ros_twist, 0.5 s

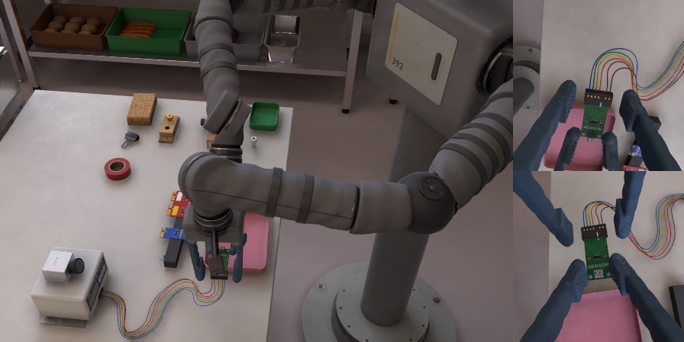R 630 87 102, 36 53 -76, 83 -56 1, 26. L 663 135 102, -4 -4 -100, 82 -57 -1, 52. Camera 932 726 973, -37 -62 -69, -86 51 0

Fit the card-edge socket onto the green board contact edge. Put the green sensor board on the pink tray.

right_twist: {linear: {x: -0.028, y: -0.023, z: -0.032}, angular: {x: -0.02, y: 0.01, z: 0.06}}
right_gripper: {position: 0.001}
left_twist: {linear: {x: -0.003, y: 0.029, z: 0.090}, angular: {x: 0.01, y: -0.13, z: 0.01}}
left_gripper: {position: 0.052}
